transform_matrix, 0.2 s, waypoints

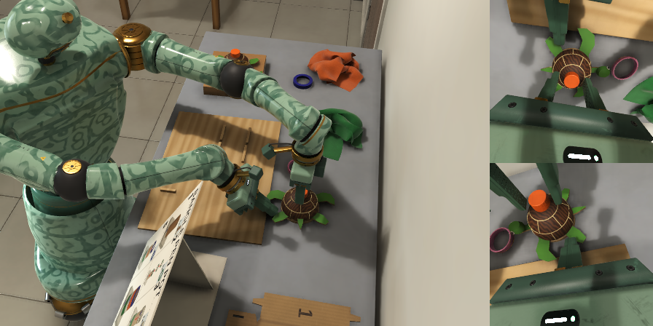R 676 236 20, 57 44 -70, 61 -79 0, 0. L 710 300 72, -1 1 -100, -53 85 1, 46. Base. Camera 1206 -338 1047, -50 45 -74, 68 74 0
right matrix: 0.555 0.609 0.567 0.676 0.426 -0.793 0.436 0.236 0.715 0.000 -0.699 0.020; gripper: 0.000
left matrix: -0.850 -0.527 -0.010 0.710 -0.527 0.850 0.005 0.300 0.006 0.010 -1.000 0.072; gripper: 0.046
base: 0.000 0.000 0.000

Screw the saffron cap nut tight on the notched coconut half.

right matrix: 0.559 0.602 0.570 0.676 0.421 -0.798 0.430 0.237 0.714 -0.001 -0.700 0.019
left matrix: -0.854 -0.520 -0.010 0.709 -0.520 0.854 0.006 0.300 0.005 0.010 -1.000 0.072
base: 0.000 0.000 -0.001
